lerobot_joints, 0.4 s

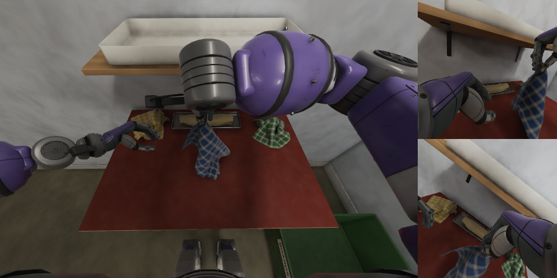R joints 94 21 -82 129 48 -105 95, 379 23 277, 5 0 -100, 100 5 5, 0, tips 13 37 125, 21 48 125, 4 49 126, -12 47 122. L joints 59 87 -82 126 119 -2 0, 362 185 183, 3 -72 -69, -98 10 -15, 25, tips 15 -27 124, 21 -66 125, 4 -67 125, -13 -67 122. Torso joints 522. Base. Head 0 54. Camera 97 0 568, 58 0 -81, 0 -100 0
{"right_j1.pos": 94.4, "right_j2.pos": 21.5, "right_j3.pos": -81.5, "right_j4.pos": 128.8, "right_j5.pos": 47.9, "right_j6.pos": -105.4, "right_j7.pos": 94.9, "right_grip.pos": 0, "right_thumb_x.pos": 12.8, "right_thumb_y.pos": 36.9, "right_thumb_z.pos": 124.6, "right_index_x.pos": 21.5, "right_index_y.pos": 48.2, "right_index_z.pos": 125.0, "right_middle_x.pos": 3.9, "right_middle_y.pos": 49.0, "right_middle_z.pos": 126.3, "right_ring_x.pos": -12.4, "right_ring_y.pos": 47.3, "right_ring_z.pos": 122.0, "left_j1.pos": 58.9, "left_j2.pos": 87.3, "left_j3.pos": -82.1, "left_j4.pos": 125.8, "left_j5.pos": 118.7, "left_j6.pos": -2.0, "left_j7.pos": -0.4, "left_grip.pos": 26, "left_thumb_x.pos": 15.4, "left_thumb_y.pos": -26.9, "left_thumb_z.pos": 124.3, "left_index_x.pos": 21.2, "left_index_y.pos": -66.4, "left_index_z.pos": 125.4, "left_middle_x.pos": 4.0, "left_middle_y.pos": -66.5, "left_middle_z.pos": 125.0, "left_ring_x.pos": -12.6, "left_ring_y.pos": -66.6, "left_ring_z.pos": 121.7, "t1.pos": 522.2, "forward.pos": 0.0, "left.pos": 0.0, "turn_left.pos": 0.0, "pan.pos": -0.1, "tilt.pos": 54.3}

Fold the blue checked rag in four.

{"right_j1.pos": 94.4, "right_j2.pos": 21.4, "right_j3.pos": -81.5, "right_j4.pos": 128.7, "right_j5.pos": 47.9, "right_j6.pos": -105.4, "right_j7.pos": 94.8, "right_grip.pos": 0, "right_thumb_x.pos": 15.7, "right_thumb_y.pos": 48.5, "right_thumb_z.pos": 121.2, "right_index_x.pos": 20.2, "right_index_y.pos": 40.7, "right_index_z.pos": 122.1, "right_middle_x.pos": 4.4, "right_middle_y.pos": 44.4, "right_middle_z.pos": 124.0, "right_ring_x.pos": -12.4, "right_ring_y.pos": 47.2, "right_ring_z.pos": 122.0, "left_j1.pos": 58.2, "left_j2.pos": 87.3, "left_j3.pos": -81.4, "left_j4.pos": 125.8, "left_j5.pos": 119.6, "left_j6.pos": -2.1, "left_j7.pos": -1.3, "left_grip.pos": 25, "left_thumb_x.pos": 15.3, "left_thumb_y.pos": -26.9, "left_thumb_z.pos": 124.2, "left_index_x.pos": 21.2, "left_index_y.pos": -66.3, "left_index_z.pos": 125.4, "left_middle_x.pos": 3.9, "left_middle_y.pos": -67.1, "left_middle_z.pos": 125.2, "left_ring_x.pos": -12.3, "left_ring_y.pos": -66.9, "left_ring_z.pos": 121.7, "t1.pos": 522.2, "forward.pos": -0.3, "left.pos": 0.0, "turn_left.pos": 0.0, "pan.pos": -0.1, "tilt.pos": 54.3}
